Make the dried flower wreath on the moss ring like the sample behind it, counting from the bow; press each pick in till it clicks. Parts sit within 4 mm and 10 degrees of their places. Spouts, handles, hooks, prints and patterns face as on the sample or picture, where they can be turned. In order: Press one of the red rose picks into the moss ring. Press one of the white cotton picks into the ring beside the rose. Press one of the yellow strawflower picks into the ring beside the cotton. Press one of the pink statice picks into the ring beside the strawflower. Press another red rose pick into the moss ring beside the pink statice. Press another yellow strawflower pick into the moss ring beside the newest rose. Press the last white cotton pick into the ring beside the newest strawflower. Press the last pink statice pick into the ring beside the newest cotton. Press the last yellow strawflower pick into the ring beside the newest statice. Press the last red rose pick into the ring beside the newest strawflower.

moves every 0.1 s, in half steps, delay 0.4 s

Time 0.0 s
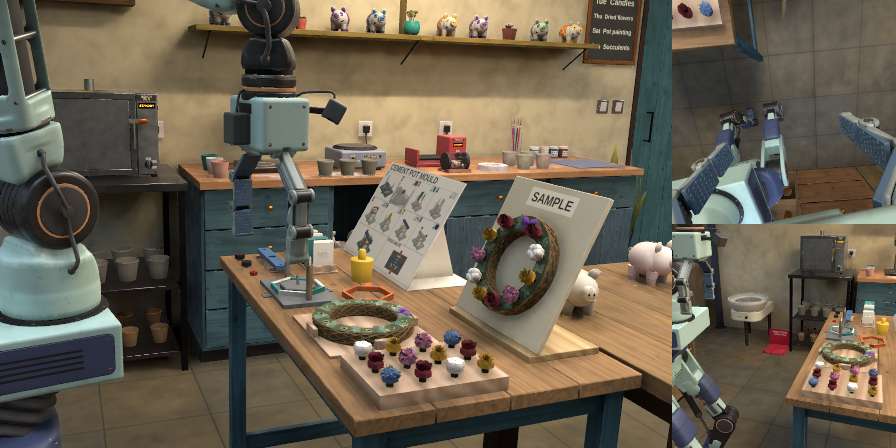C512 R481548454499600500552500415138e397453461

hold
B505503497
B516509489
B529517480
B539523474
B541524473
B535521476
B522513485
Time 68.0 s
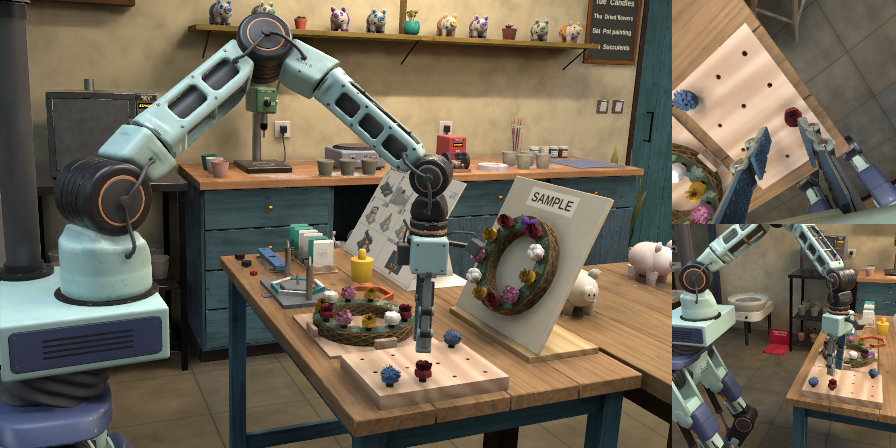C512 R541606533500600501496501400042e470486548

R499518503
R499536503
R499548503
R498546501
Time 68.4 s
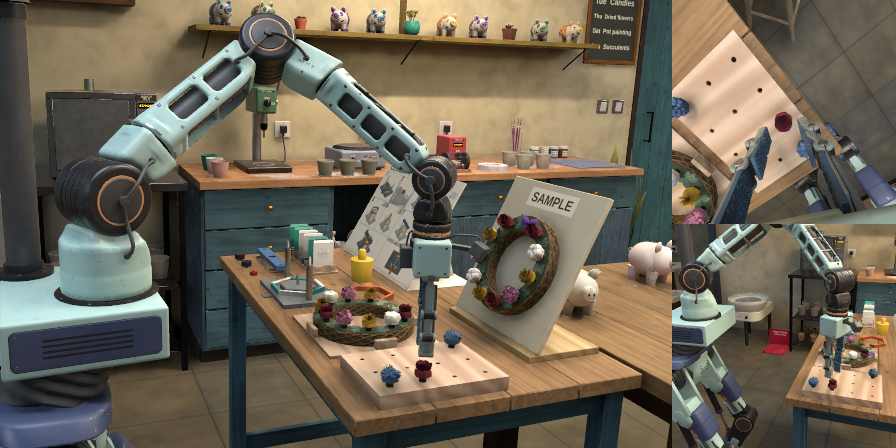C512 R542606530500600500495500400042e471486546

R500532500
R500518500500500500484
hold
R500504500
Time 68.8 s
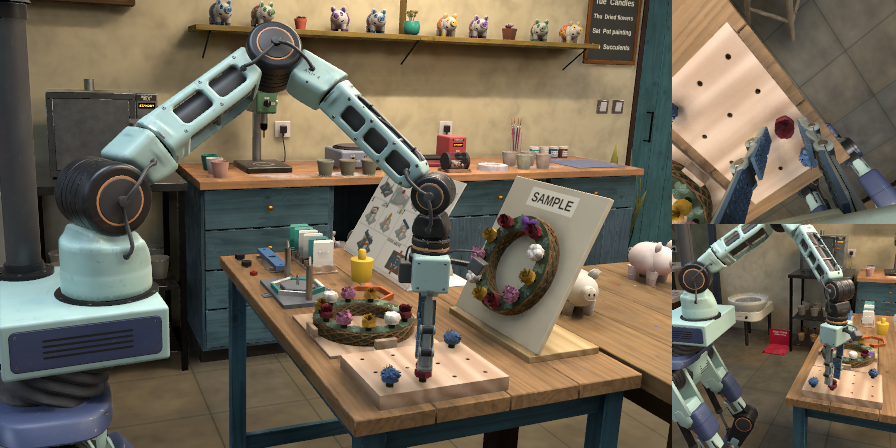C512 R542614530500600500495500400042e473490547

hold
hold
R500500500
R500492500500500500495
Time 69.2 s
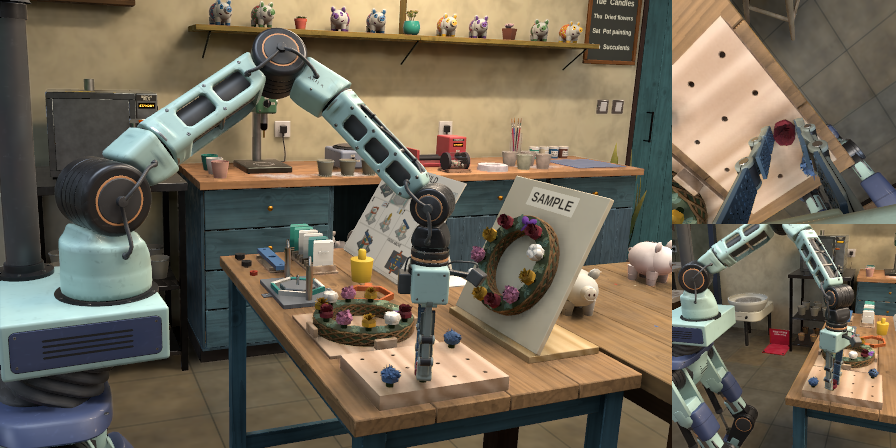C512 R542617530500600500495500400030e475492547

R500468500
R499442503e472472502
R498422518500502500500e461466507
R497420538e459468510
R495446568498504501500
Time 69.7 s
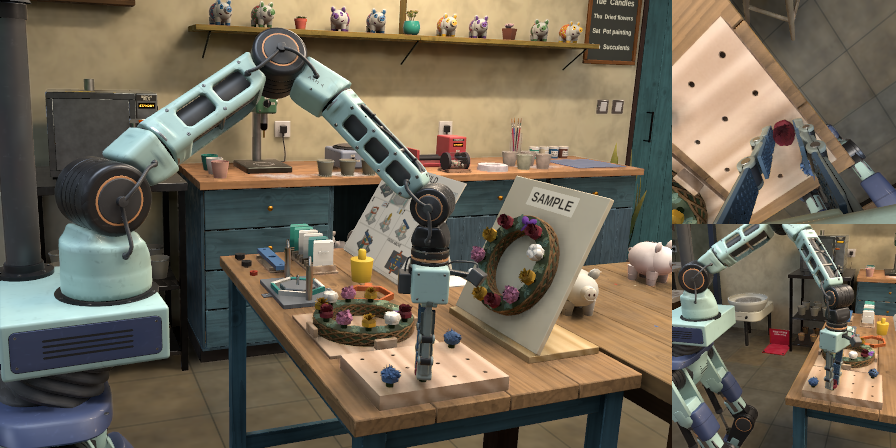C512 R542617530500600500495500400029e475492547

R493476594
R493496605500504500500
R491502606502504499500
R490502608502504499500e479526540
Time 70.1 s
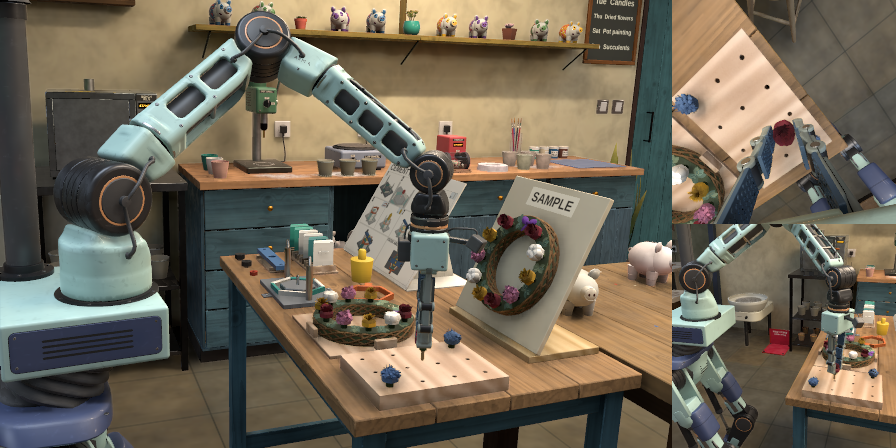C512 R541601534500600500494500400029e468485548

R490502608500506500500
R493502608
R493502605503504501500
R492502604503504501500
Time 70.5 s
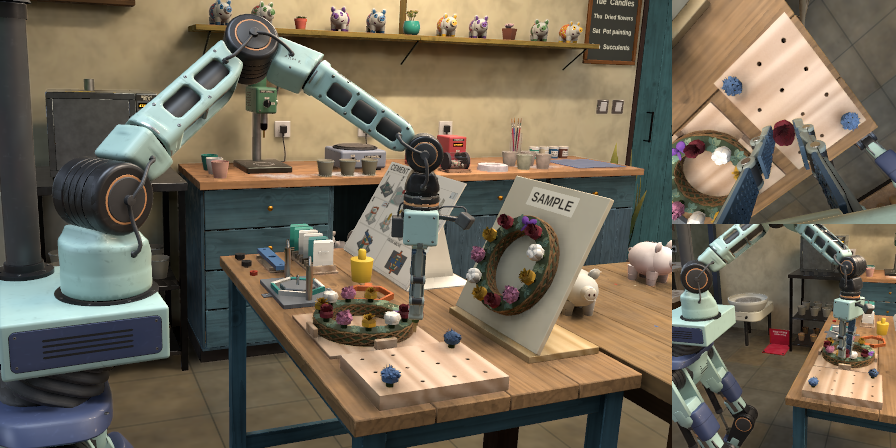C512 R540598556500600500491500400029e462487556

R490500605502504499500
R491502606502504499500e495546532
R491502606502506499500
R491502606
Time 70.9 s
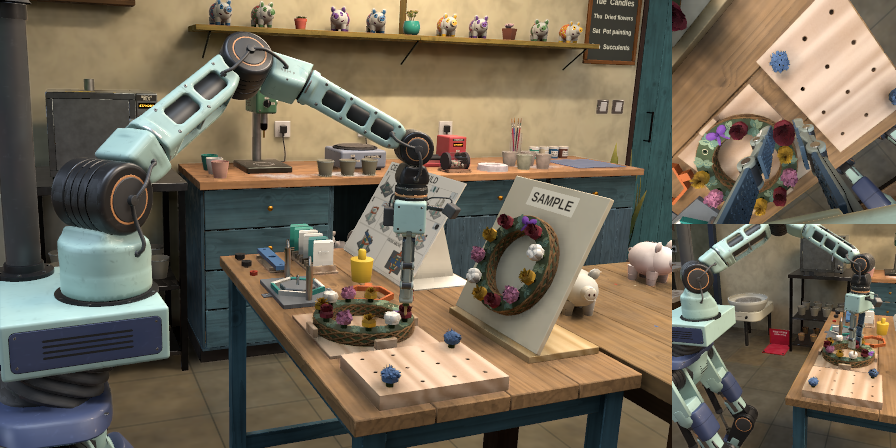C512 R538599580500600499487499401029e459494564

R494500603502504499500
R496502582503504501500
R498502559
R498500530503502501500
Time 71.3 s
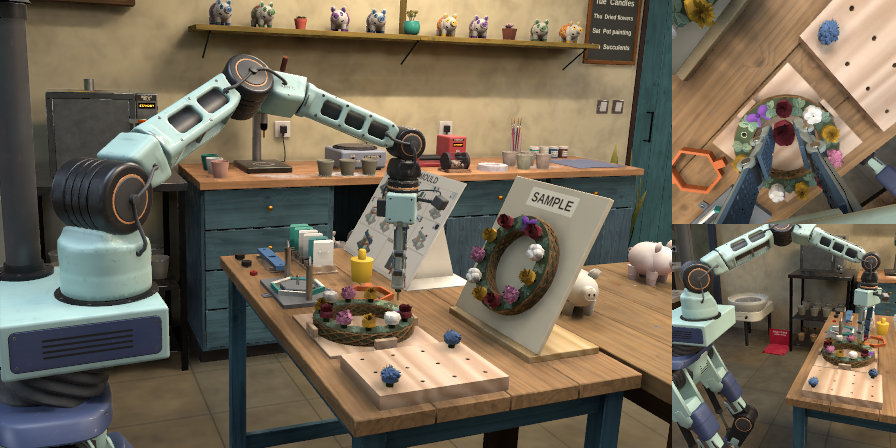C512 R536599603500600499484499401029e458504570

hold
R501498502
hold
R500500500
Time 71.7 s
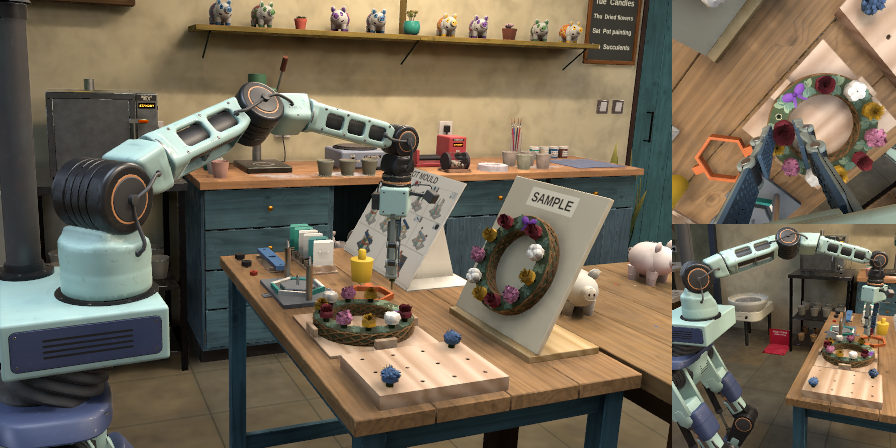C512 R535599621500600499481499402029e463516573

R499502498
R500516500
R501532502
R501544502
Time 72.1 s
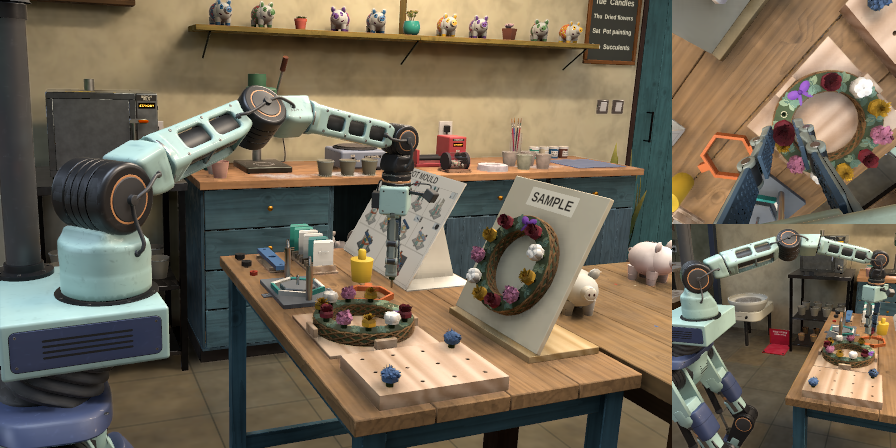C512 R535599623500600500481500402029e464516572

R501548502
R500538500
R502530499
R500524500
